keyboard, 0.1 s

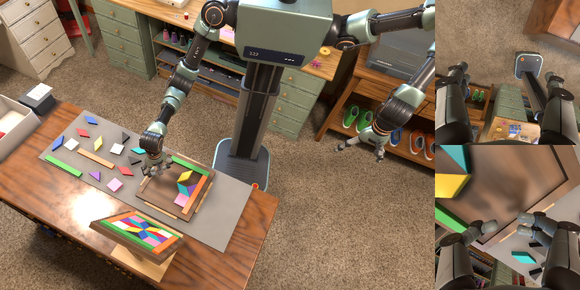R -193 1127 576, 0 100 0, -91 0 -42, 29, tips 0 -23 130, 12 23 131, -12 22 131. L 559 857 531, 0 100 0, -98 0 18, 126, tips 0 75 145, 12 -74 147, -12 -74 147. Base. Camera 2084, 5 84 54, 100 -6 0

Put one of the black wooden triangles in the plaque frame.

R> a25 f1 w13 q9
